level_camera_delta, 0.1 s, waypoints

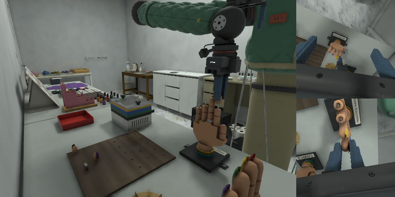R 223 128 479, -1 100 0, 79 0 61, 17. L 355 -95 648, 0 100 0, 75 0 -66, 110. Base. Camera 1167, 0 27 96, 100 2 0

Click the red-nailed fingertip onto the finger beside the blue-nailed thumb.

R500505500500500500483 L500500500500500500500 B500500500
